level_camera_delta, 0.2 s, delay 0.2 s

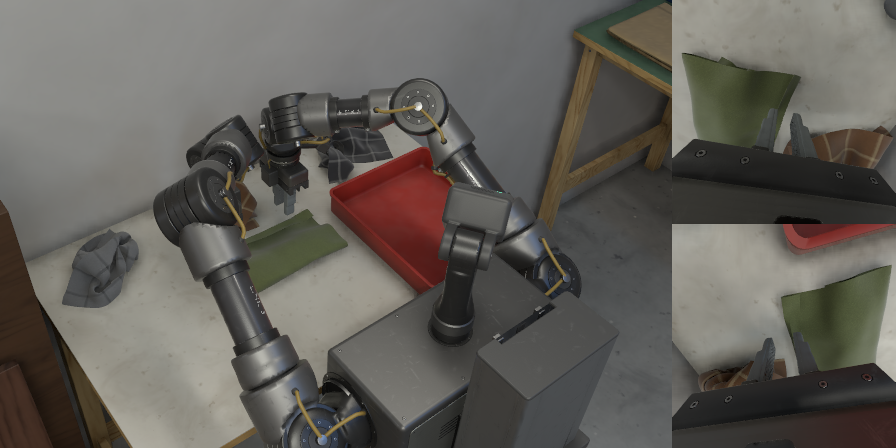R -69 1166 1278, 0 100 0, 60 0 -80, 27. L -192 1166 1176, 0 100 0, -60 0 80, 20. Base. Camera 1212, 2 69 72, 100 -3 0

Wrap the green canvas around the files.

R517475470500500500540 L530474478500501500555 B500500500
